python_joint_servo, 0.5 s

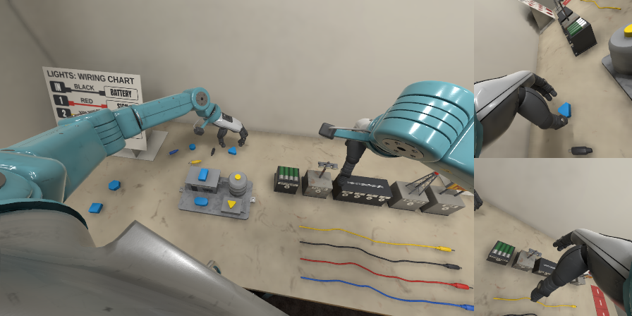R joints 78 22 -72 116 -138 103 -100, 463 -47 263, 0 0 -100, 100 0 0, 96, tips 15 -12 123, 21 106 124, 4 106 125. L joints 53 45 -58 66 92 -51 -49, 550 297 53, -1 0 -100, -62 79 0, 48, tips 15 -15 125, 21 -78 125, 4 -79 125. Torso joints 377. Base. Head 29 52. Camera 112 36 607, 55 30 -78, 48 -88 0
right.servo_j([1.359, 0.389, -1.262, 2.017, -2.400, 1.794, -1.754])
right.gripper.move(0.096)
right.move_thumb(0.015, -0.012, 0.123)
right.move_index(0.021, 0.106, 0.124)
right.move_middle(0.004, 0.106, 0.125)
left.servo_j([0.923, 0.780, -1.014, 1.144, 1.603, -0.894, -0.852])
left.gripper.move(0.048)
left.move_thumb(0.015, -0.015, 0.125)
left.move_index(0.021, -0.078, 0.125)
left.move_middle(0.004, -0.079, 0.125)
torso.move(0.377)
base.move(0.000, 0.000, 0.000)
head.move(0.500, 0.899)

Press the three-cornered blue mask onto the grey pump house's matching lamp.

left.servo_j([0.914, 0.768, -1.011, 1.123, 1.603, -0.882, -0.877])
left.gripper.move(0.044)
left.move_thumb(0.015, -0.019, 0.124)
left.move_index(0.021, -0.075, 0.125)
left.move_middle(0.004, -0.076, 0.125)
